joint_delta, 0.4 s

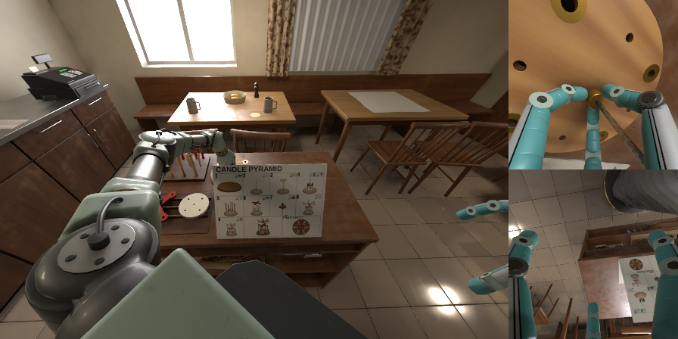R joints 105 45 -75 116 -121 138 114, 402 -205 391, 0 0 -100, 0 100 0, 142, tips 0 -82 147, 71 41 147, -71 41 147. L joints 72 59 -98 54 -91 55 -5, 571 551 44, 31 -7 -95, 90 34 28, 23, tips 0 22 146, 14 -9 143, -17 -10 145. Torso joints 447. Base. Head 37 42. Camera 92 50 669, 59 44 -68, 60 -80 0

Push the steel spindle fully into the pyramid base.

R500500500499500500500500 L497499501498502498498507t500502499i510495503m498499499 B500500500
